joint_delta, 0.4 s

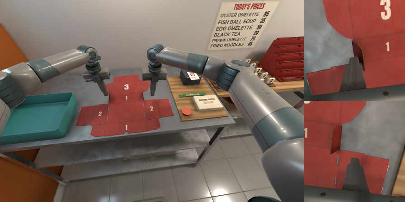R joints 81 20 -85 74 -97 86 -127, 713 -89 888, 1 7 -100, 0 -100 -7, 0. L joints 85 27 -91 65 90 -81 38, 754 196 886, 0 -8 -100, 0 -100 8, 0. Torso joints 703. Base. Head -7 46. Camera 137 -11 1429, 69 -9 -72, -13 -99 0

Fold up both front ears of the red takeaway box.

R483584488704485512620501 L510622471719483505600501 B500500500
